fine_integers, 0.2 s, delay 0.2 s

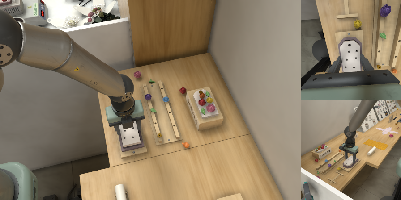R 186 -415 845, 0 -1 -100, 0 -100 1, 58. Camera -297 -404 1684, 56 -11 -82, -23 -97 -4
18643,-41497,84495,31335,19,-12,5758

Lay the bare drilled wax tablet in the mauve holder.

18605,-41497,83730,31339,24,-15,4525
